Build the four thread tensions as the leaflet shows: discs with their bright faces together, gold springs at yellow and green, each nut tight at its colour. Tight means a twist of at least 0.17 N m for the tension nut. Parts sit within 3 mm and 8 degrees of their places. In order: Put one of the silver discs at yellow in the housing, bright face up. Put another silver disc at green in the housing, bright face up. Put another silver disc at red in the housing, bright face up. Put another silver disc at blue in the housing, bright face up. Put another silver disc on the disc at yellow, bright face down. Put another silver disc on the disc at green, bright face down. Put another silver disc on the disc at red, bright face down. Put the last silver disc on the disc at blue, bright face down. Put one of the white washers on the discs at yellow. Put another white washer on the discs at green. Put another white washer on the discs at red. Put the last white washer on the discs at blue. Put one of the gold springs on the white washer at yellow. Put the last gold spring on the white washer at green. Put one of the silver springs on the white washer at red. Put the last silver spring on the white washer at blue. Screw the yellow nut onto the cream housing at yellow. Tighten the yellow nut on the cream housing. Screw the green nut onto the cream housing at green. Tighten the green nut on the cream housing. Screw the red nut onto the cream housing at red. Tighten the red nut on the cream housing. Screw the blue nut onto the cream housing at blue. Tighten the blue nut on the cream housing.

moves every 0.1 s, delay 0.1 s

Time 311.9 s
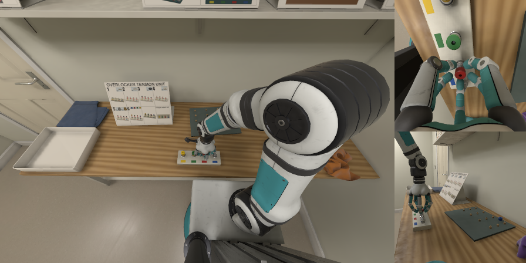C555 R510675337501600500580499559033t500475647i523492647m515520647r485520647l477493646e537530284

R501500499499448500500
R500499499500448500500
R500499499500449500500
R501499499500449500500
R501499500500448501500
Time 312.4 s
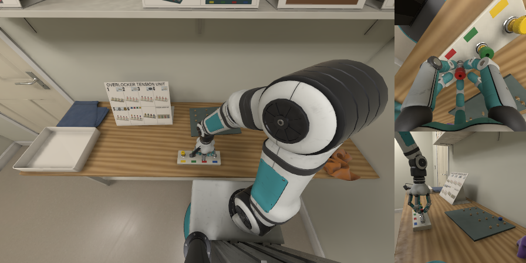C555 R510675337501600500495500600033t500475647i523493647m515520647r485520647l477493646e537530284

R501499500500448501500
R501500500500449500500
R501500499500449500500
R501499499500449500500
R501499499500448500500
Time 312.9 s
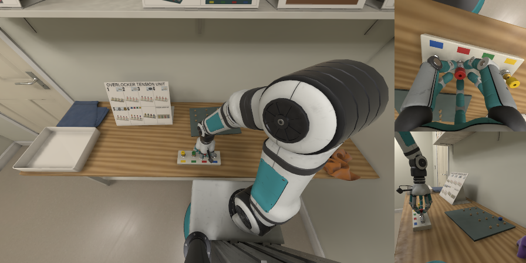C556 R510675337500600500409500542033t500475647i523493647m515520647r485520647l477493646e537530284

R501499499500448500500
R501499500500449500500
R501499500501449500500
R501500499500448500500
R501500499500448500500
